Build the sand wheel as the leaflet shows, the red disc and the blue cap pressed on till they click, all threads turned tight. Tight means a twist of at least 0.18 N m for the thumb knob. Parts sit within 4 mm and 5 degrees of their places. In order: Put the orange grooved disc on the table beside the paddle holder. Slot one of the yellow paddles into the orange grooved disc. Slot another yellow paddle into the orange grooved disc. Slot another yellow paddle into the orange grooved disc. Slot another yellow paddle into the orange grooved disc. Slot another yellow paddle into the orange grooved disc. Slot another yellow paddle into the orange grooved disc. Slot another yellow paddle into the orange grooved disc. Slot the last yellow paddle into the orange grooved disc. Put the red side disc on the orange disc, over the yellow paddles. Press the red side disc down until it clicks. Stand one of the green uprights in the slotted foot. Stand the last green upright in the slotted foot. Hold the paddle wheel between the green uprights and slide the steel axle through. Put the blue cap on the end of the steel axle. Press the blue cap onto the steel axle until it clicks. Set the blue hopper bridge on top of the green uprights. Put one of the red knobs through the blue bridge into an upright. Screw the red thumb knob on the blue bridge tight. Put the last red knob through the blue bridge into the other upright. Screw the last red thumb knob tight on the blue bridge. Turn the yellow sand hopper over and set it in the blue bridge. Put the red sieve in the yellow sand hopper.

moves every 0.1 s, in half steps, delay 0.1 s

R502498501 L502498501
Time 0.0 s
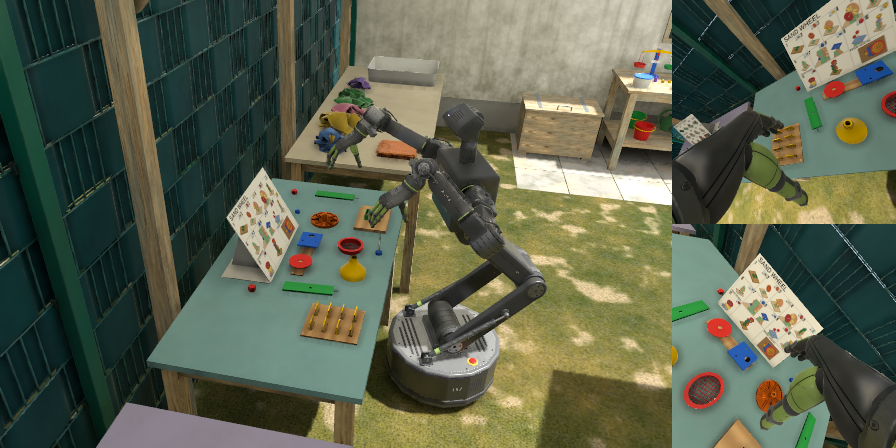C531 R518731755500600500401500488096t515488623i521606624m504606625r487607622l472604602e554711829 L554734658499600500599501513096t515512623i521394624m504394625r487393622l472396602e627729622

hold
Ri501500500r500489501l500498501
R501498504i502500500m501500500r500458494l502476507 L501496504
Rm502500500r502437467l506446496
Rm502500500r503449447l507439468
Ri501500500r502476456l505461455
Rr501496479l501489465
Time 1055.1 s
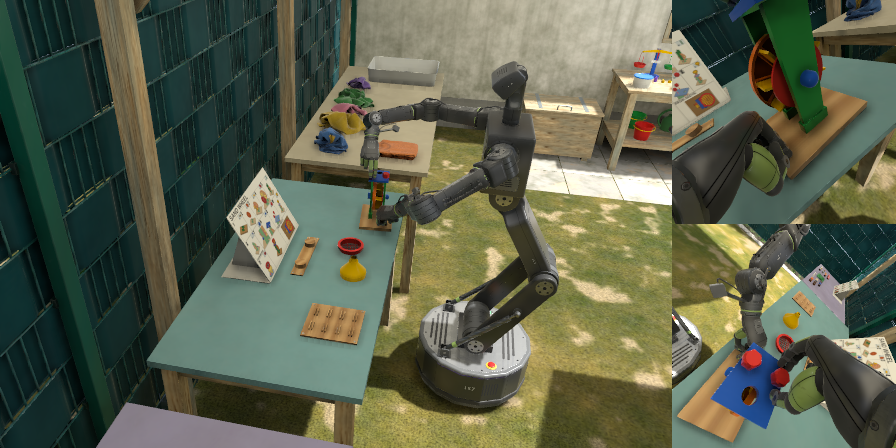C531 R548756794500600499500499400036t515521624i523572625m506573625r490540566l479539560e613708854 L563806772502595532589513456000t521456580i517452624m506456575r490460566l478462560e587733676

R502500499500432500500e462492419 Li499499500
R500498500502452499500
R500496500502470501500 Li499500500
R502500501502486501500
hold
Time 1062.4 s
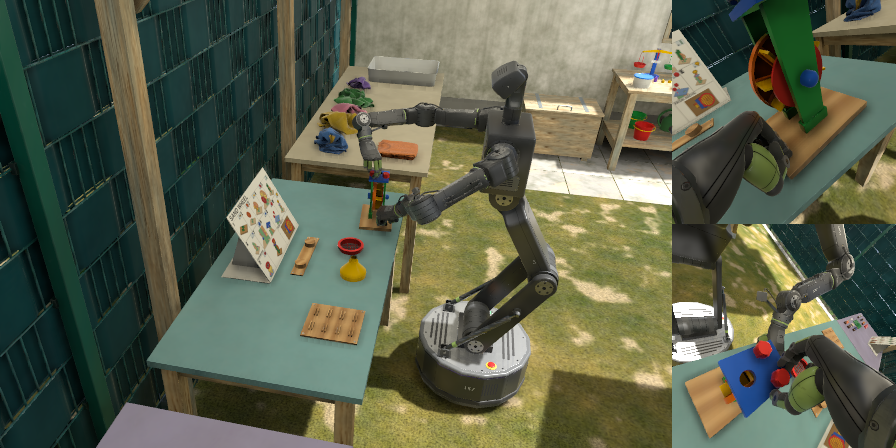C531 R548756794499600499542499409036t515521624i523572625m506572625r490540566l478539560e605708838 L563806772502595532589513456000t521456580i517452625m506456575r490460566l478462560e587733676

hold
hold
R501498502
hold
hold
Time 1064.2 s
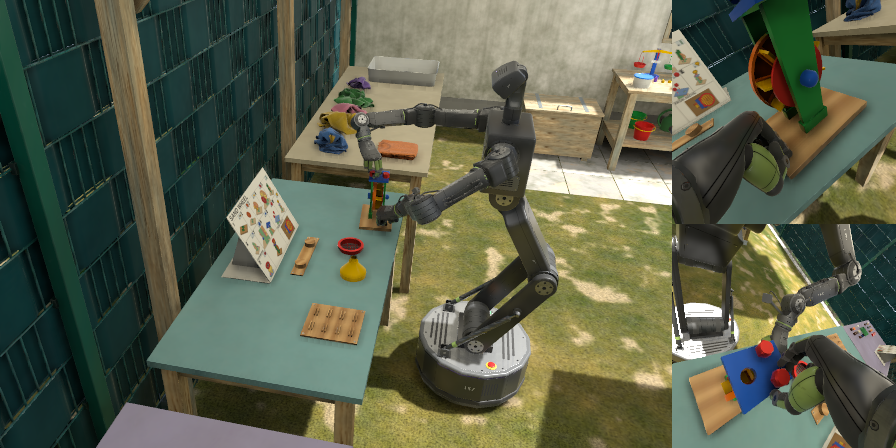C531 R548756794500600500546500411034t515522624i523571625m506572625r490540566l478539560e604708835 L563806772502595532589513456000t521456580i517452625m506456575r490460566l478462560e587733676

Rt500504500i500496500m500496500
Ri500496500m500496500
Rt500503500i500496500m500496500
Rt500501500i500501500m500496500
Rt500499500i500501500m500495500
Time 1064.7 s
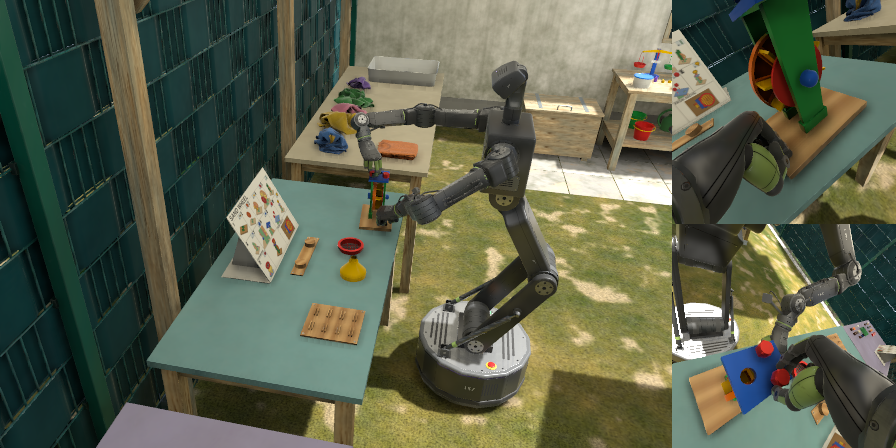C531 R548756794500600500546500411023t515528624i524566625m506565625r490540566l478539560e604708835 L563806772502595532589513456000t521456580i517452625m506456575r490460566l478462560e587733676

Rt501505499i500497499m500499499
Rt501512497i500494499m500497498r500500497l501501497
R500500500500504500500t501509498i500496499m500499499
R500500500500512500500t500508498i499496499m500497499r500500497
R502498501500524500500t501509498i499494499m500496499r500500497l501501498
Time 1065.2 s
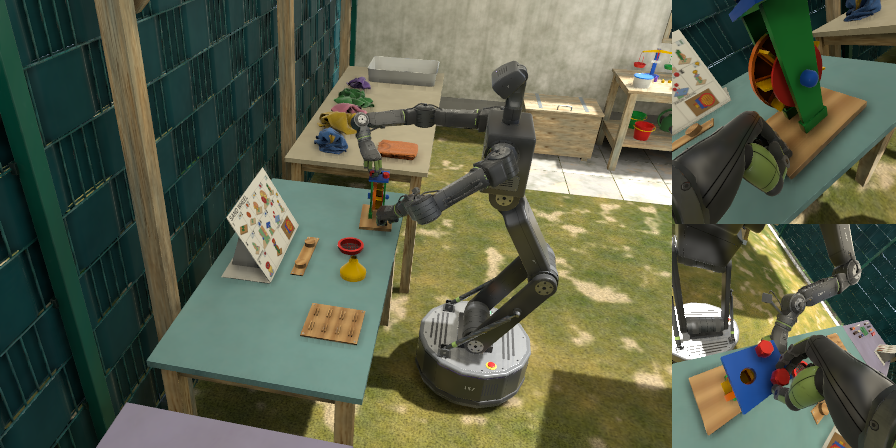C531 R548756794500600500545500411020t515529624i524565625m506564625r490540564l479539558e604708836 L563806772502595532589513456000t521456580i517452625m506456575r490460566l478462560e587733676

R502498501501540502500t501510497m500495498l501501498e521502554
R502498501501552502500t502511497i499493498m500494498r500500497l501500498
R502498499498560501500t502512497i499493498r500500497l500500498e532494566
R502498499498564501500t503513497i499492498m499493498l500500498
R502498499500566500500t503515496r500501497l500500498 Li499496501
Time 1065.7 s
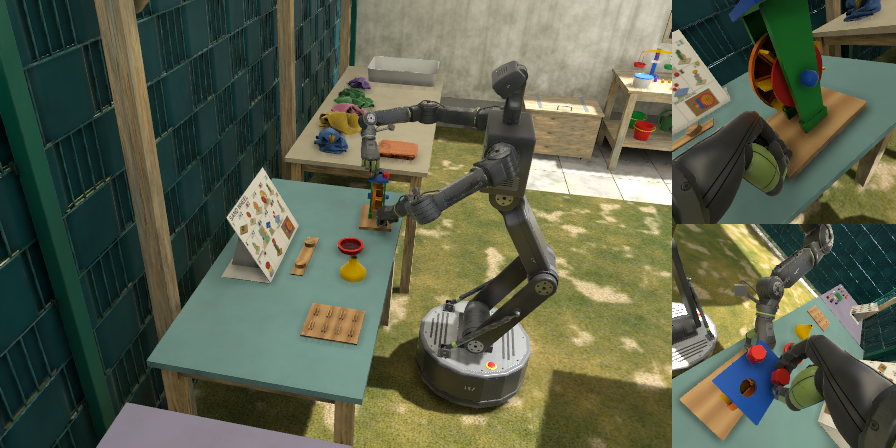C531 R548757794499600500507500400019t514530624i524564625m507563625r490540560l479540554e610708850 L563806772502595532589513456000t521456580i517452624m506456575r490460566l478462560e587733676

R502498499500568500500t503511497i499494498m499495498l500501498
R502498499498568501500t504512497i498493498m500495498l500501498
R502498499498568501500r500501499 Li499495501
R501498498500568500500l500501499e518458520
R501498498499570498500t503512497r500501499 Li499495501
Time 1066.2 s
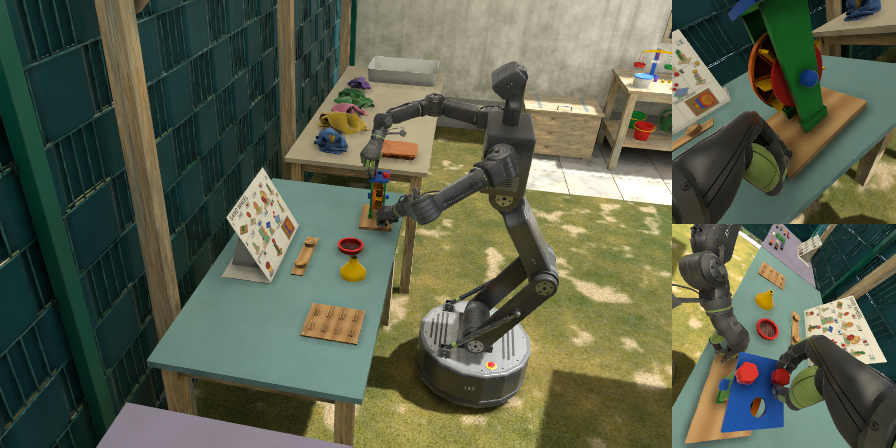C531 R549757794499600500447499415019t514530624i524565625m506563625r490541557l478541552e619703862 L563806772502595532589513456000t521456580i517453624m506456575r490460566l478462560e587733676

R501498498498570499500 Li499496501
R501498498498568501500
R499498498500564500500t503511497i499493498m500496498r499502499 Li499495501
R499498498500566500500t503513497i499492498m500495498
R499498498500570500500t503512497i499493498e478488471
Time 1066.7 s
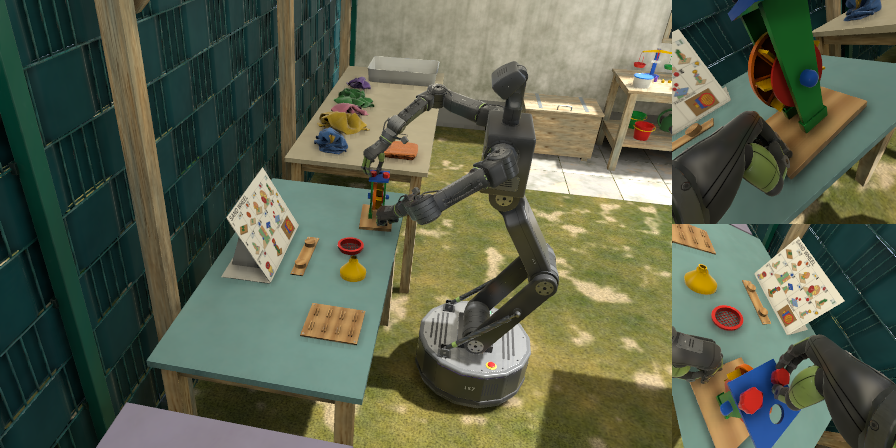C531 R549757794500600499407499462019t515530624i524565625m506563625r490542556l478542551e619694862 L563807772502595532589513456000t521456580i517453624m506456575r490460566l478462560e587733676

R499498498500574500500t503514496i499492498
R499498496500582500500t503516495i498491497m500494497
R501498496500590500500m500493497e460496436
R499498498499596498500 Li499494501
R499498498499596498500t504516495e460504420 Li499493501
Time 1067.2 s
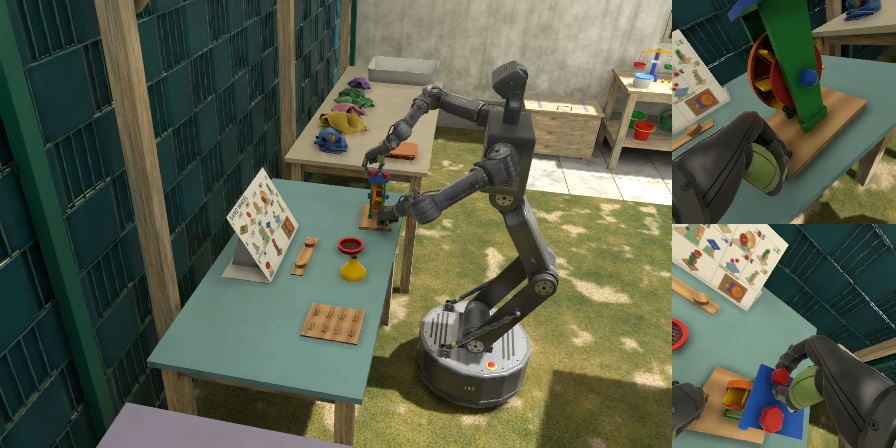C531 R549757794499600499406499534018t514530624i524564625m506563625r489543556l478542551e612692851 L563807772502595532589513456000t521456580i517453624m506456575r490460566l478462560e587733676

R501498498500592500500
R501498498502586499500 Li498492502
R499498498499580498500e477514431 Li498492502
R500498500499570498500t502510498i499494499m500496499 Li498491502
R502498499499550498500t500502500i500499500m500499500 Li498490502
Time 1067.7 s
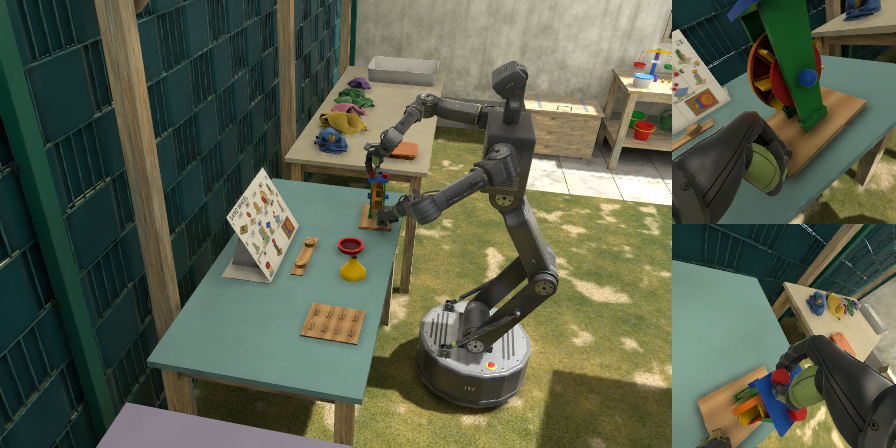C531 R548757794499600499461500592018t514530624i523565625m507563625r489543556l478542551e603695831 L563806772502595532589513456000t521456580i517452624m506456575r490460566l478462560e587733676

R502498499499530498500t500498500i500502500m500502500 Li498490502
R502500499500514500500t500496500i500504500m500504500 Li498490502
R501500502500498500500t501493500i500507500m500507500r500499501l500499501 Li498489502
R501500502500480500500t501493500i500506500m500508500l500500503 Li498489502
R501498502500460500500t501496500i500503500r500498506l500499504 Li498489502
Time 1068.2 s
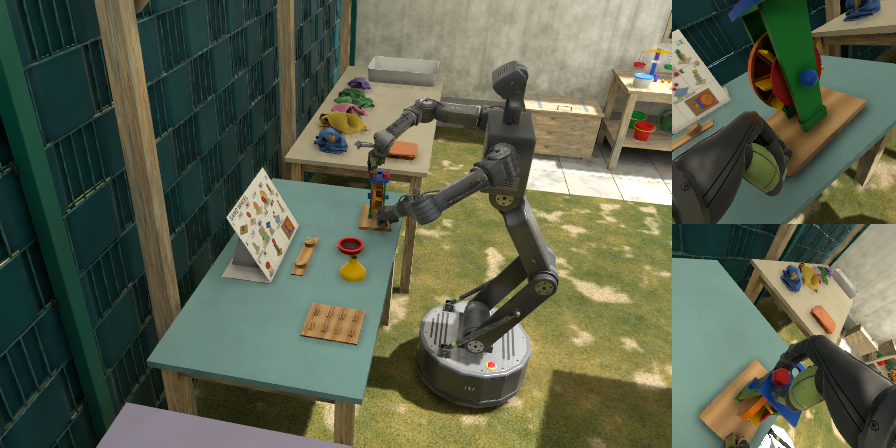C531 R549757793499600500485500599027t514526624i524569625m507568625r490543556l478542551e602697826 L564806772502595532589513456000t521456580i517451625m506456575r490460566l478462560e587733676

R501498502500436500500m500502500r500499504l501498506 Li498488502
R501498504500416500500r500498507e523476569 Li498488502
R502500501500404500500l501500502
R502500501500398500500r500499504l501500502 Li498488502
R502500501500398500500e541494582 Li498487502
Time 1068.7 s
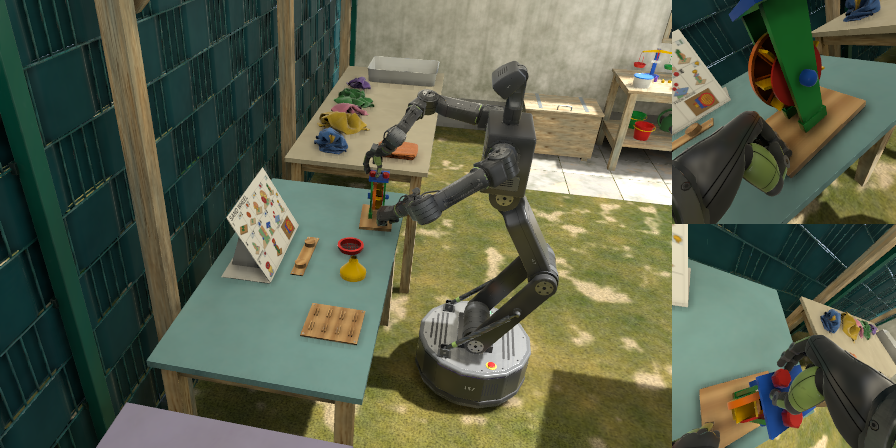C531 R549757794500600500429500570036t515522624i524572625m507573625r490540564l478540558e606693840 L564806772502595532589513456000t521456580i517451625m506456575r490460566l478462560e587733676

R501498502498400501500
R501498502498402501500r500500501l500499501e543500567
R501498502500408500500
R501498502500416500500
R499500502498422501500
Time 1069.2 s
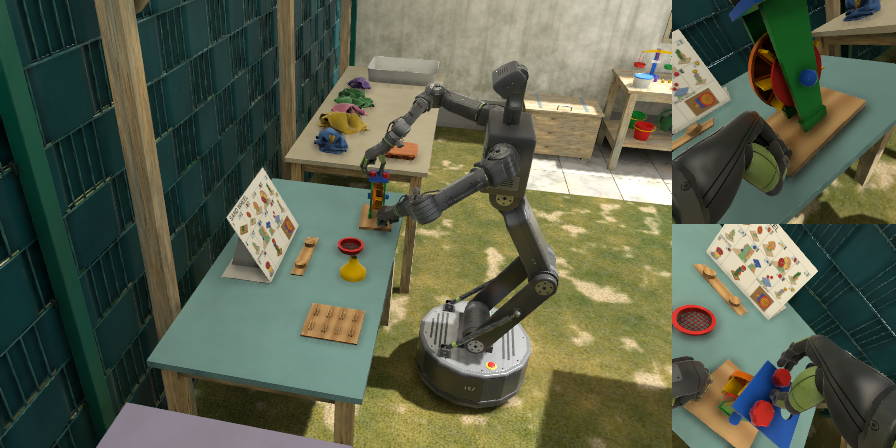C531 R549757794500600500401500485036t515522624i524572625m507573625r490540566l478539559e617692859 L564806772502595532589513456000t521456580i517451625m506456575r490460566l478462560e587733676

R498500501498428501500
R498498501500430500500 Li497487502
R498500501500430500500
R499498502500430500500e490556492
R501500502500424500500
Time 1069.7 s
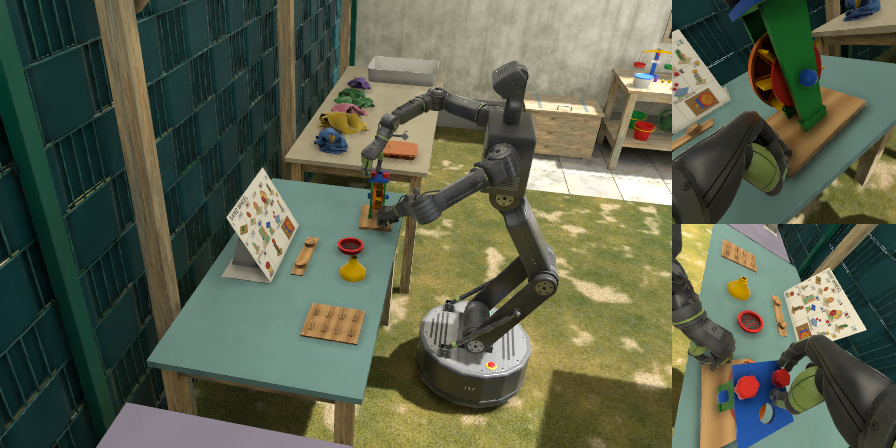C531 R549757794500600500433499426036t515522624i524572625m507572625r490540566l478539560e619699863 L564806772502595532589513456000t521456580i517451625m506456575r490460566l478462560e587733676

R502500499500418500500 Li497486503
R499498498500416500500
R499500498500416500500
R499500498501420502500e457498425 Li498488502
R500500500501426502500
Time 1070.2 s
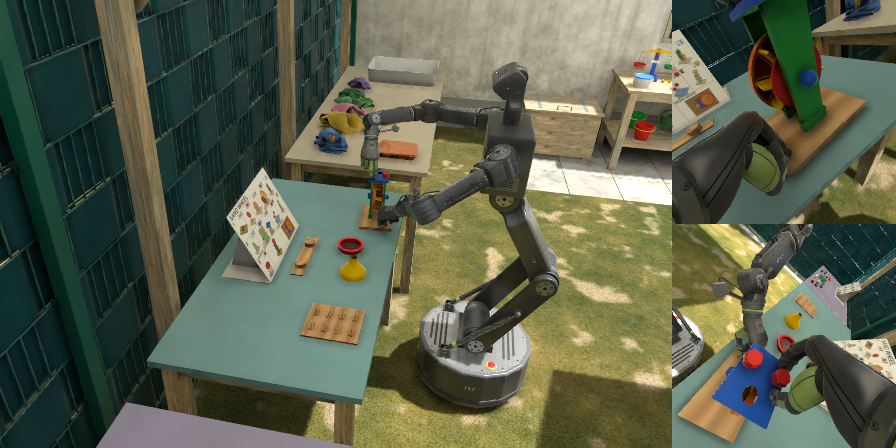C531 R548756794500600499502499400035t515522624i524572625m507572625r490540566l478539560e611710851 L564806772502595532589513456000t521456580i517450625m506456575r490460566l478462560e587733676

R501498502501442502500
R502500501502462499500
R501498502502480499500 Li497487502
hold
hold
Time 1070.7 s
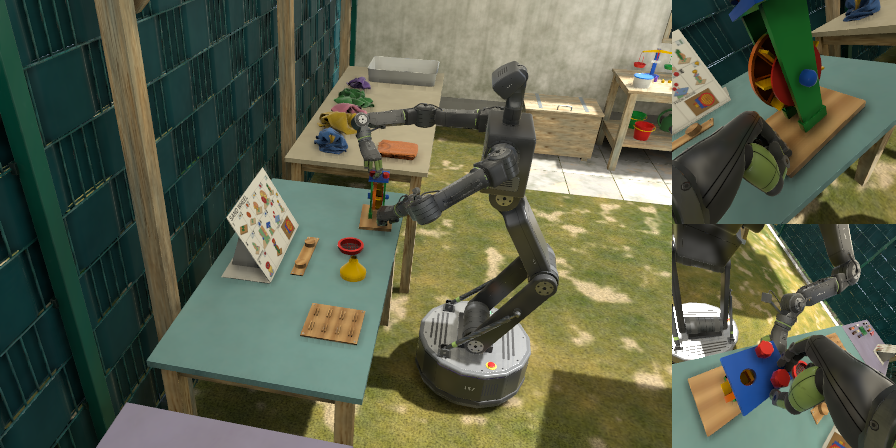C531 R548757794500600499546500411035t515522624i524572625m507572625r490540566l478539560e604708836 L564806772502595532589513456000t521456580i517451625m506456575r490460566l478462560e587733676

Li497487502
hold
Li497486502
hold
R499500502
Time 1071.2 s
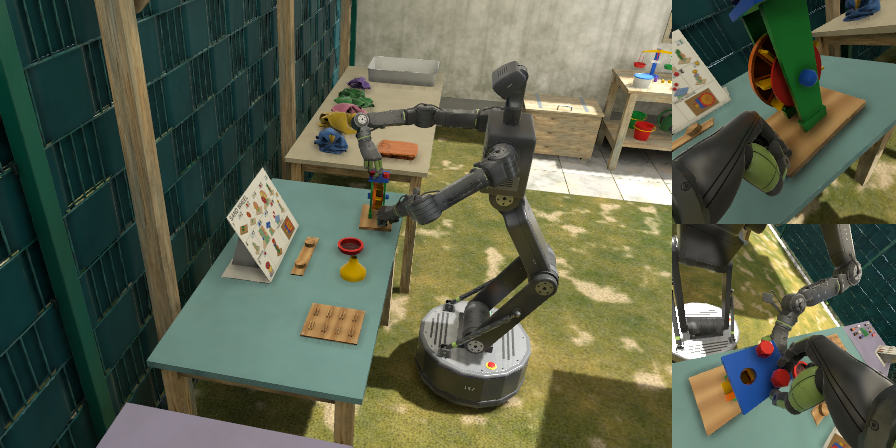C531 R548757794500600500546500411035t515522624i524572625m507572625r490540566l478539560e604708835 L564806772502595532589513456000t521456580i517451625m506456575r490460566l478462560e587733676

hold
hold
hold
hold
hold
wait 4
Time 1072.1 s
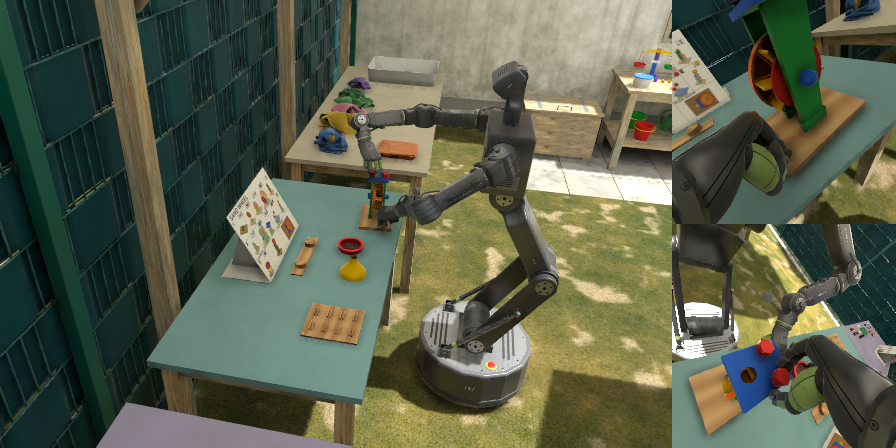C531 R548757794500600500546500411035t515522624i524572625m507572625r490540566l478539560e604708835 L564806772502595532589513456000t521456580i517450625m506456575r490460566l478462560e587733676

hold
hold
Rt500505500i500495500m500495500
hold
Rt500505500i500495500m500495500
Rt500504500i500495500m500495500
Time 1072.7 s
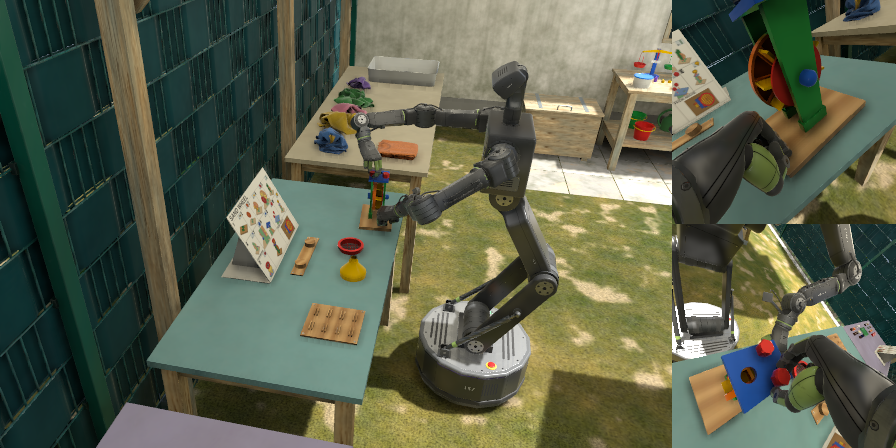C531 R548757794500600500546500411027t515526624i524568625m507568625r490540566l478539560e604708835 L564806772502595532589513456000t521456580i517450625m506456575r490460566l478462560e587733676

Rt500504500i500495500m500495500
Rt500504500i500494500m500495500
Rt500502499i500498499m500499499
Rt501509497i499496498m499497498r500501498l501501499
Rt501516495i499494497m499494497r500500497l501500497
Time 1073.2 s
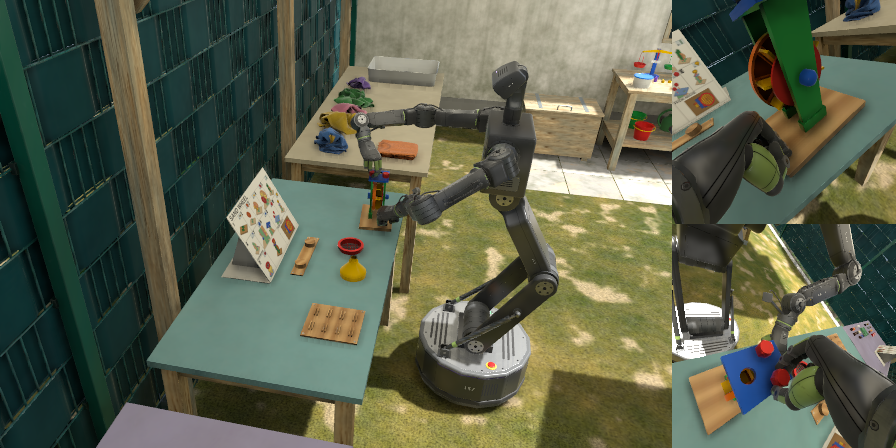C531 R548757794500600500546500411021t515528624i524564626m507565625r490540566l478539560e604708835 L564806772502595532589513456000t521456580i517450625m506456575r490460566l478462560e587733676

Rt501517495i499492498m499492497l501500497
R502496499500504500500m500492497r500500497l501500497e502494506
R502496499500512500500i498491498r500500497l501501497e505494517
R501498502500524500500
R501498502500538500500r500500497l500500498
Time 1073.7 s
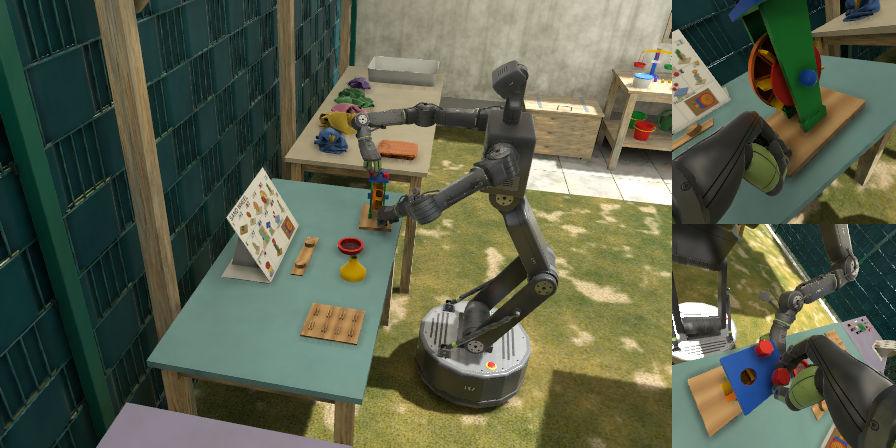C531 R548757794500600500541500409018t514530624i524563625m506564625r490540561l479540555e605707837 L564806772502595532589513456000t521456580i517451625m506456575r490460566l478462560e587733676

R501496502500552500500l500500498
R501496502499560502500e536496571
R502498499499564502500t503515495r500501498l500501498
R502496499500568500500
R502496499500568500500e534480551
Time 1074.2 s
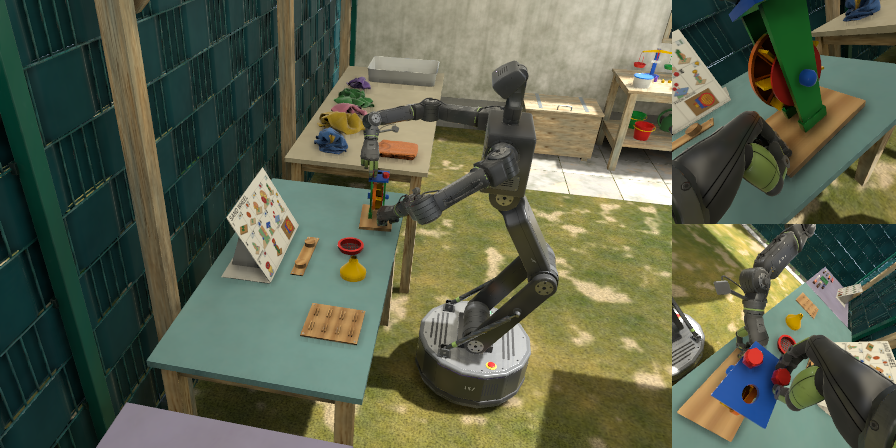C531 R548757794499600500489500401019t514530624i524563625m506564625r490540558l479540552e612707853 L564806772502595532589513456000t521456580i517450625m506456575r490460566l478462560e587733676

R500498500498568501500r500501499l500501499
R500496500498568501500
R500496500500568500500e515452517
R500498500500570500500t503515496r500501499
R499496498498570499500 Li498487502
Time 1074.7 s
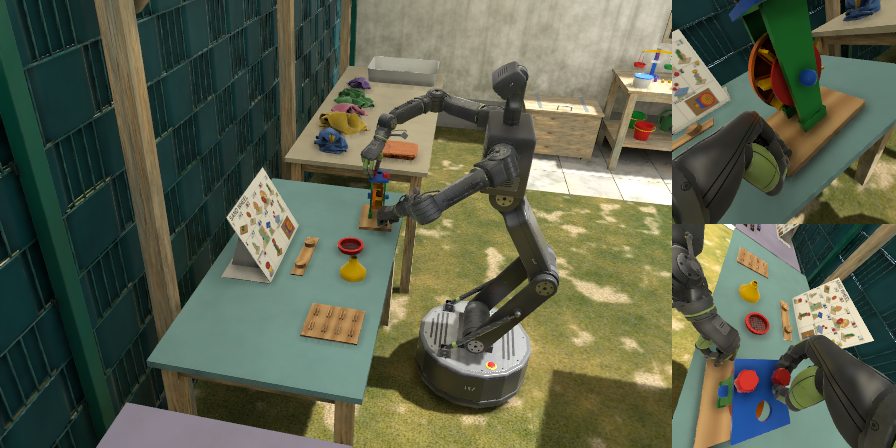C531 R549757794499600500432500427019t514530624i524563625m506564625r490541557l478542551e619699863 L564806772502595532589513456000t521456580i517450625m506456575r490460566l478462560e587733676

R501496498498568499500
R499498498500566500500r499501499
R500498500500566500500
R500498500500568500500
R499498498500574500500e473488462
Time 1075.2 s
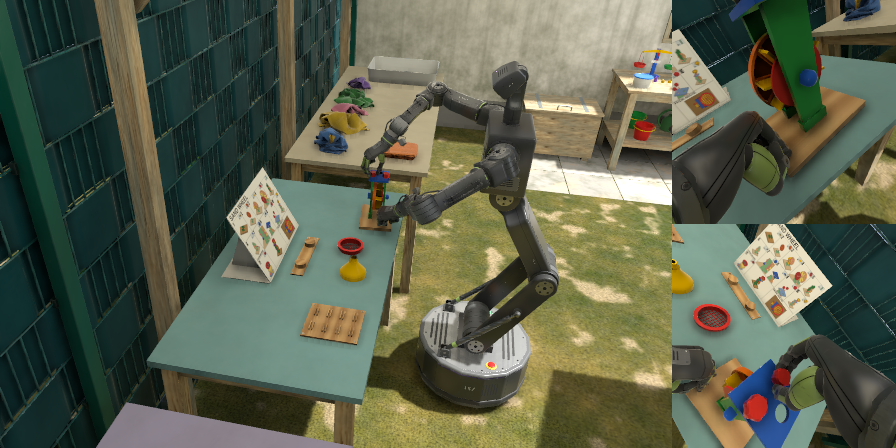C531 R549757794500600499402499480019t515530624i524563625m506564625r490543556l478542551e618691860 L564806772502595532589513456000t521456580i517450625m506456575r490460566l478462560e587733676

R499498498500584500500
R499498498500592500500
R499498498499594498500e459498426
R499498498499594498500
R500498500500592500500
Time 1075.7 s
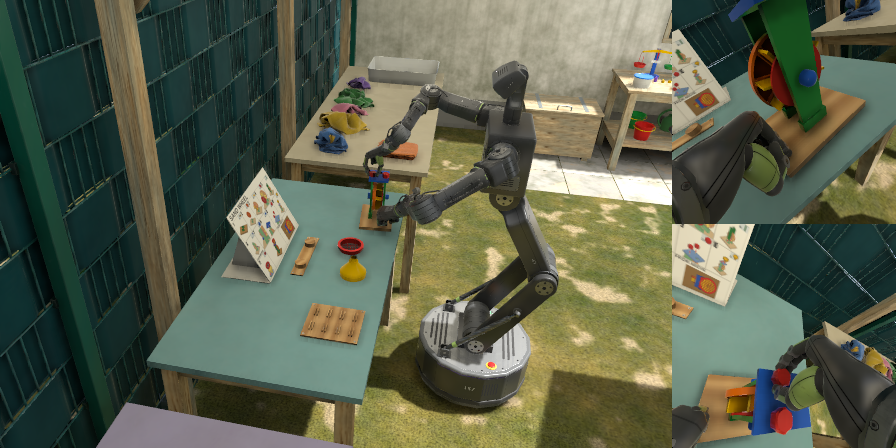C531 R549757794499600499418500557019t515530624i524563625m506564625r490543556l478542551e609690846 L564806772502595532589513456000t521456580i517450625m506456575r490460566l478462560e587733676

R500498500500588500500e472514427
R500498500499580498500
R502498499499568498500t502509498i499495499m500496499
R502498499499550498500t500502500i500499500m500499500
R502498501499530498500t500498500i500502500m500502500
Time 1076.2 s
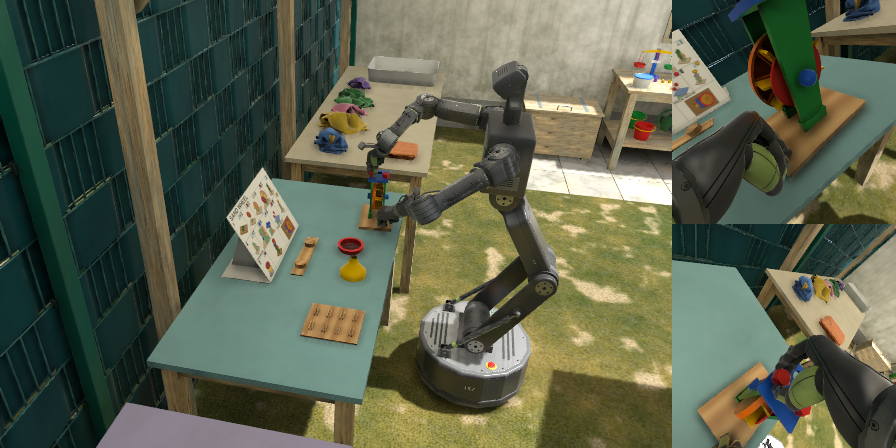C531 R548757794499600499477500597019t514529624i524563626m506564625r490543556l478542551e602694828 L564806772502595532589513456000t521456580i517450625m506456575r490460566l478462560e587733676

R501498502500512500500t500497500i500504500m500504500 Li497487502
R501498502500498500500t501493500i500508500m500507500r500499501l500499501
R501500502500482500500i500508500m500507500r501497503
R501500502500460500500i500505500m500504500r500498506l501498505e508482529
R501500502500434500500i500501500m500501500l501499504 Li497487502
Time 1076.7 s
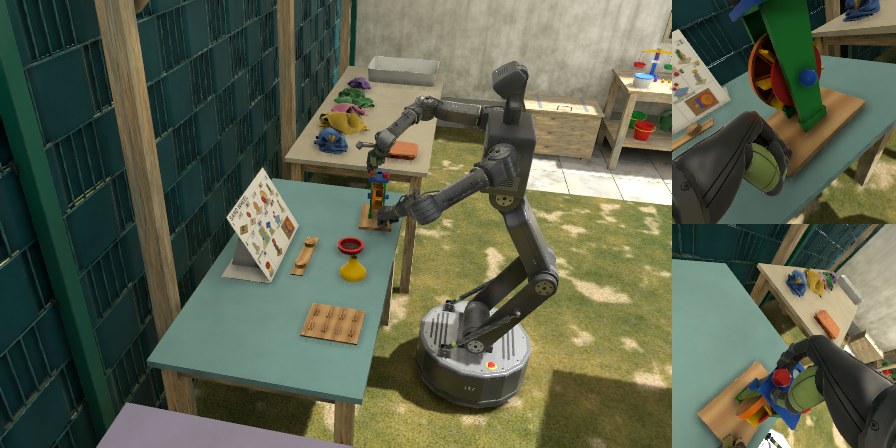C531 R548757794499600500477500597035t515522624i524572626m506572625r490540558l478541552e602695826 L564806772502595532589513456000t521456580i517450625m506456575r490460566l478462560e587733676

R501498502500416500500r500500503l501498504
R502500501500404500500r500500502l500500504e529482577
R503498503500398500500r500500502l500500504
R503498503500398500500r500500502l500500502e541492582
R501498502498400501500r500500502l501500501
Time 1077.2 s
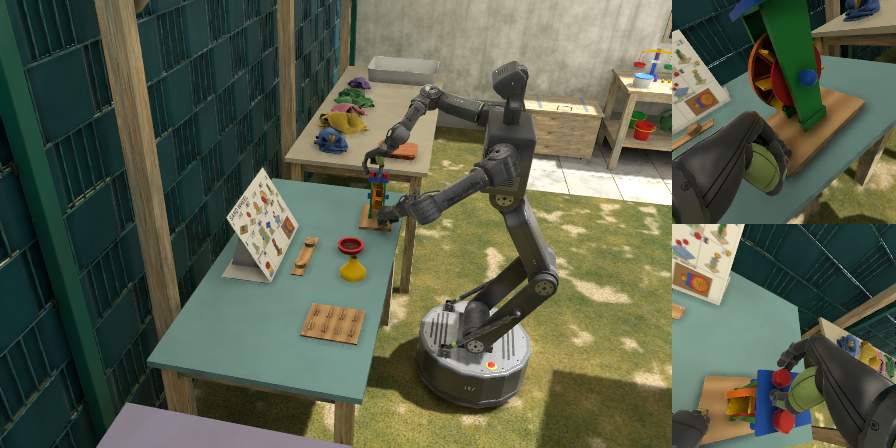C531 R549757794500600500412500547036t515521624i524572626m506572625r490540563l478539559e608690844 L564806772502595532589513456000t521456580i517450625m506456575r490460566l478462560e587733676

R501500502498402501500r500500502e540506566
R501500502500408500500r500500502
R501498502500416500500
R498500501498422501500
R498500501498430501500
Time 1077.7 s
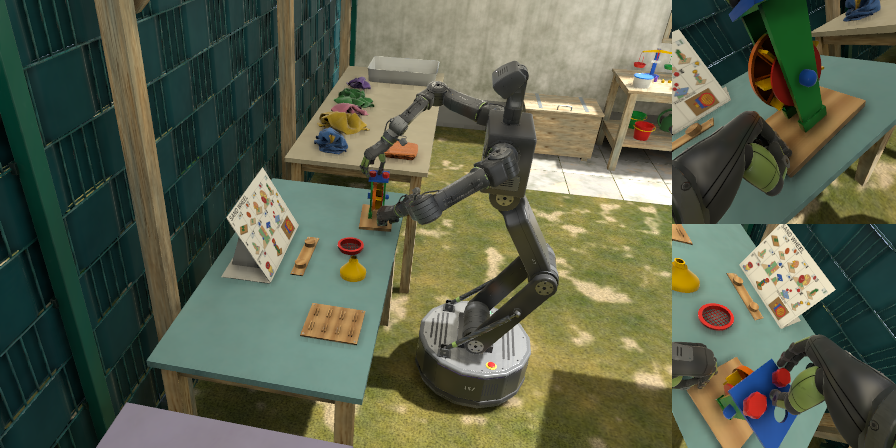C531 R549757794500600500407500463036t515521624i524572626m506572625r490540566l479539559e618691860 L564806772502595532589513456000t521456580i517450625m506456575r490460566l478462560e587733676

R499498502500434500500
R498498501500434500500
R498500501500432500500e490560494
R500500500500426500500
R501500502500420500500
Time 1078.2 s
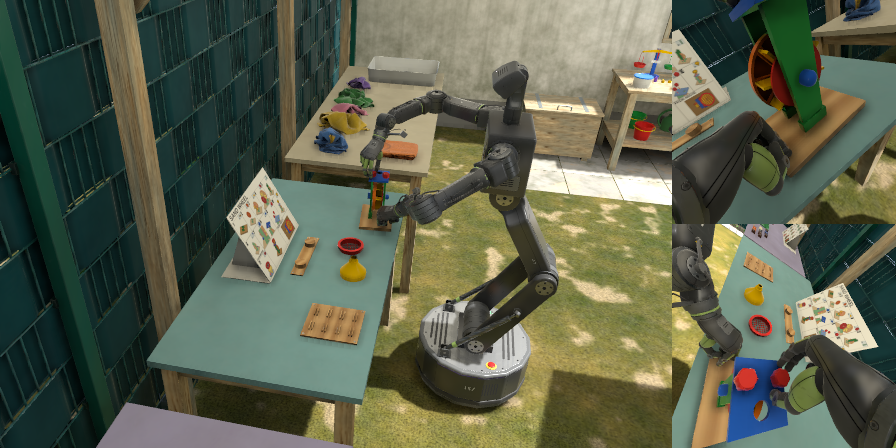C531 R548757794500600499447499415036t515521624i524572626m506572625r490540566l479539559e619701862 L564806772502595532589513456000t521456580i517450625m506456575r490460566l478462560e587733676

R500500500501416502500
R499500498501414502500
R499500498500418500500
R500500500502426499500e457496416
R502500499502440501500
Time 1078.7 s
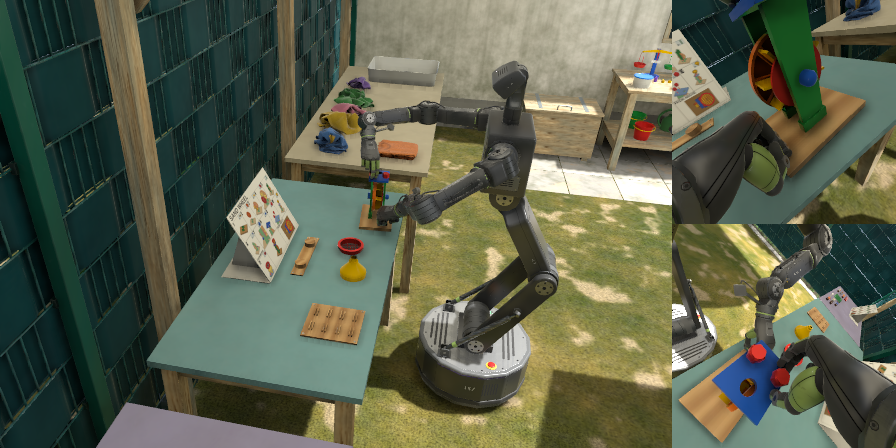C531 R548757794500600499521499402036t515521624i524572626m506572625r490540566l479539559e609709847 L564806772502595532589513456000t521456580i517450625m506456575r490460566l478462560e587733676

R500498500501458502500
R501498502500478500500
hold
R501498502502498499500
hold
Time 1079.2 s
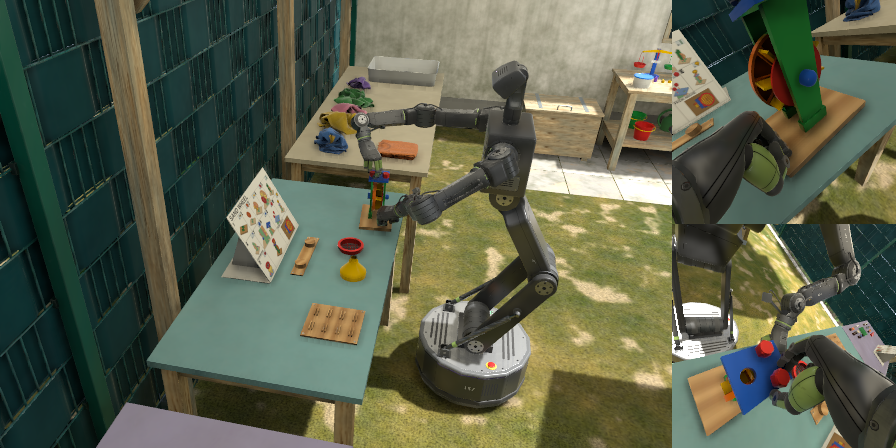C531 R548757794499600499546500411036t515521624i524572626m506572625r490540566l479539559e604708836 L564806772502595532589513456000t521456580i517450625m506456575r490460566l478462560e587733676

hold
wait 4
Rt500502500i500496500m500498500
Rt500505500i500494500m500495500
Ri500494500m500495500
Rt500504500i500493500m500495500
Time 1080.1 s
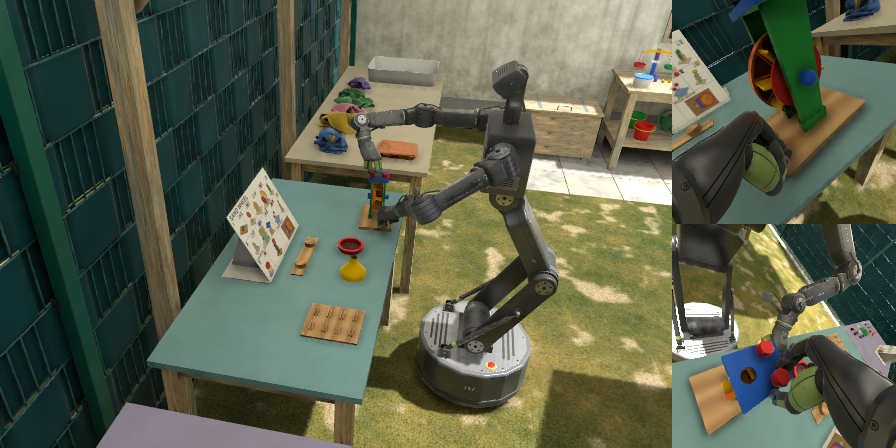C531 R548757794500600500546500411031t515523624i524569626m506570625r490540566l479539559e604708835 L564806772502595532589513456000t521456580i517450625m506456575r490460566l478462560e587733676

Rt500504500i500494500m500495500
Rt500504500i500493500m500495500
Rt500499500i500499499m500495500
Rm500497500
Rt501507498i499494498m500498499r500500499
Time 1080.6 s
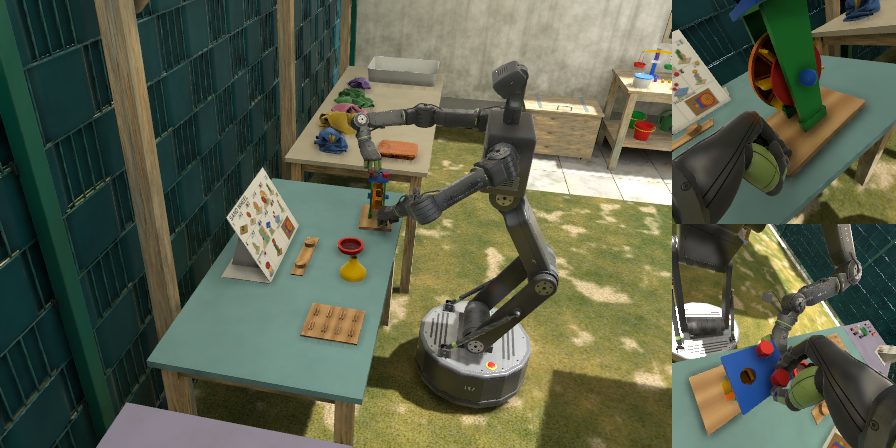C531 R548757794500600500546500411022t515526625i524563626m506563626r490540566l479539559e604708835 L564806772502595532589513456000t521456580i517450625m506456575r490460566l478462560e587733676

Rt501515497i499491498m500496498r500500497l500500498
hold
R501500502500506500500t501514497r500500497l501500497
R501500502500516500500t501513497i498491498m500495498r500500497
R501500502500530500500l501501498
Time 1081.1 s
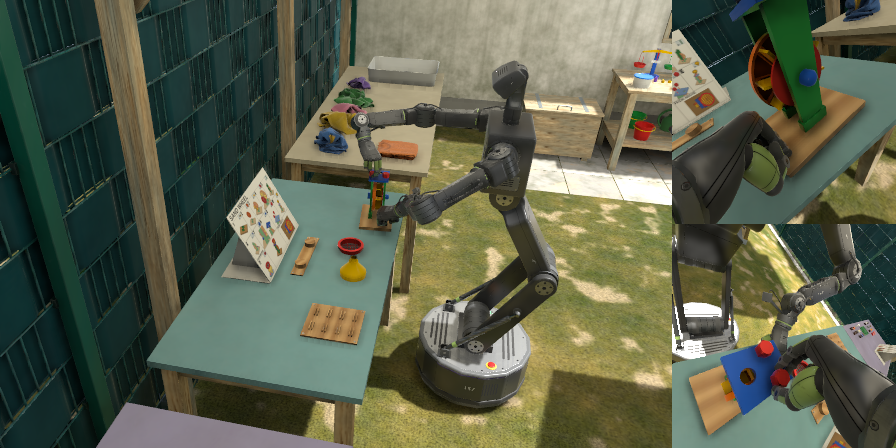C531 R548757794500600500545500411019t515528624i525562626m506563625r490540563l479539557e604708836 L564806772502595532589513456000t521456580i517450625m506456575r490460566l478462560e587733676

R501500502498546501500r500500497l500500498e525498562
R501500502498556501500t503514496m499494497l500500498
R502500501500562500500t504516496i498491497m499493497r500501497l500500498
R502500501500566500500t504518495i498490497m499492497l500501498
R501500502500568500500m500492497r500501498l500501498
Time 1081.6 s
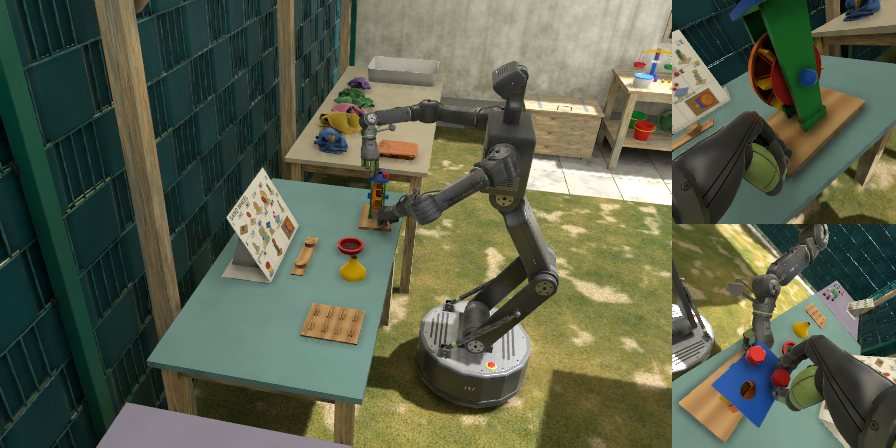C531 R548757794500600500503500400019t513528624i524561626m506563625r490540559l479540554e611708851 L564806772502595532589513456000t521456580i517450625m506456575r490460566l478462560e587733676

R500500500500568500500t504518495r500501498e533480547
R502500499500568500500l500501499
R502500499500568500500
R502500499498568501500t505518495r499501499l500501499e515454517
R500500500498570501500
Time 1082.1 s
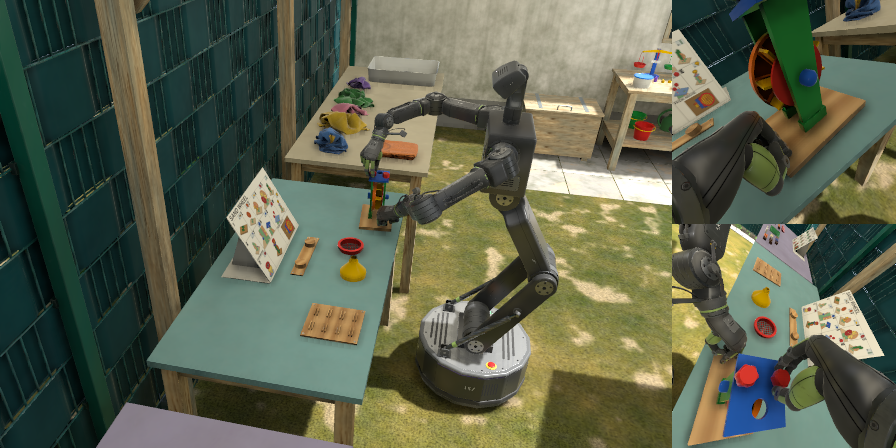C531 R549757794500600500443500418019t514528624i524561626m506563625r490541557l478541552e619702862 L564806772502595532589513456000t521456580i517450625m506456575r490460566l478462560e587733676

R500500500500570500500
R499500498500566500500
R499500498500564500500
R500500500499568498500
R500500500499572498500
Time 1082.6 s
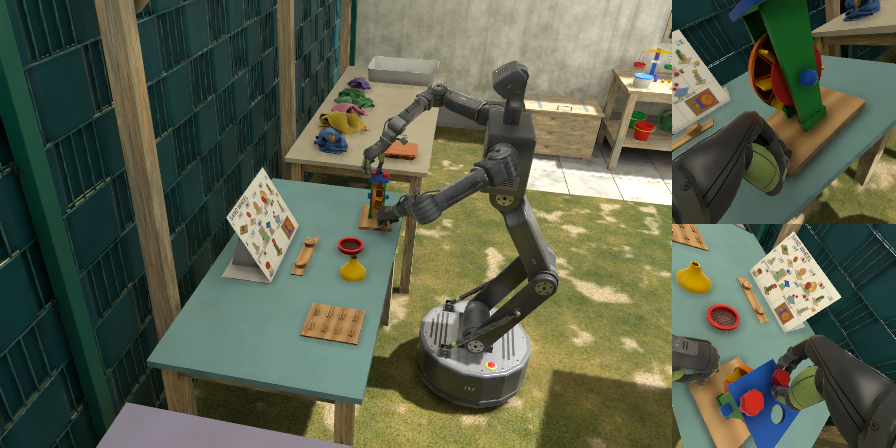C531 R549757794499600500406499467019t515528624i524561626m506563625r490542556l478542551e619693861 L564806772502595532589513456000t521456580i517450625m506456575r490460566l478462560e587733676

R499500498500578500500e469488454 Li498487502
R499500498500586500500
R499500498500592500500
R499500498500594500500e458502422
R499500498499594498500
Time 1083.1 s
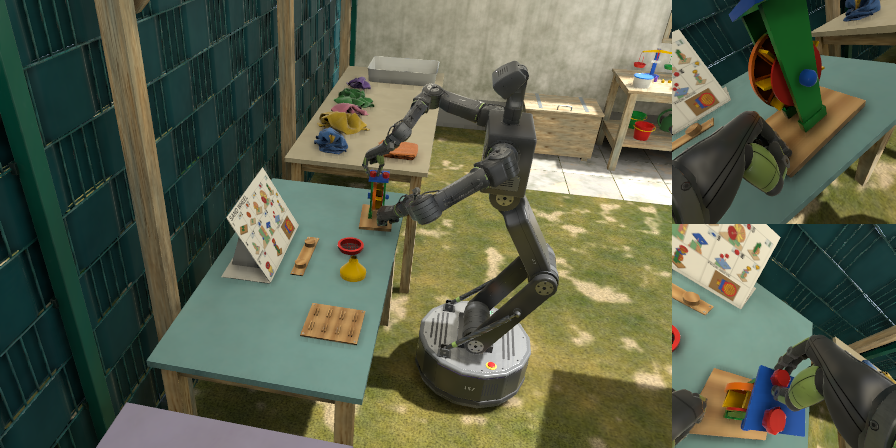C531 R549757794499600499409500541019t515528624i524561626m506563625r490542556l478542551e611691849 L564806772502595532589513456000t521456580i517450625m506456575r490460566l478462560e587733676

R499500498499590498500
R501500498499584498500
R502500499499578498500t504516495m499493497r500501500e481514437
R500500500500562500500t502507499i499496499m500497499
R500500500500542500500t500499500i500501500m500501500r500499500
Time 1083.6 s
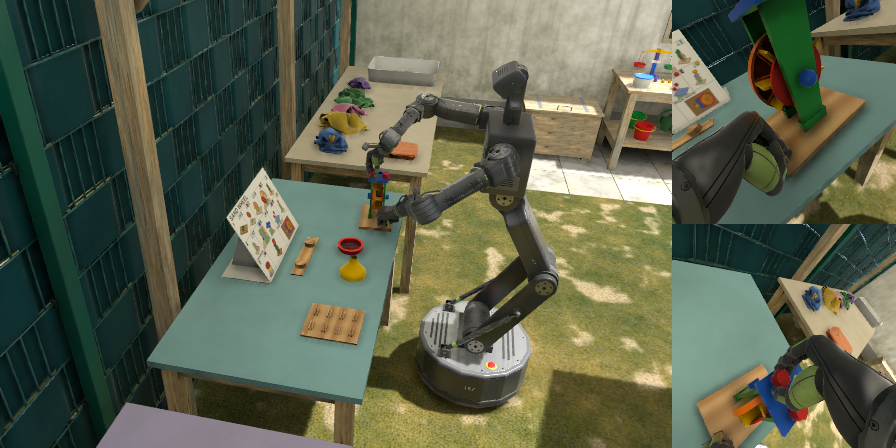C531 R549757794499600499467500594019t515528624i524561626m506563625r490542556l478542551e603695830 L564806772502595532589513456000t521456580i517450625m506456575r490460566l478462560e587733676

R500500500499522498500t500497500i500503500m500503500r500499500
Rt500496500i500505500m500504500 Li497487502
R502500501500490500500t500492500i500513499m500509500r500499502l500499501
R502498501500474500500t500496500i499509499m500509500r500499506l501498505
R501498502500450500500m500505500r500499505l500499504
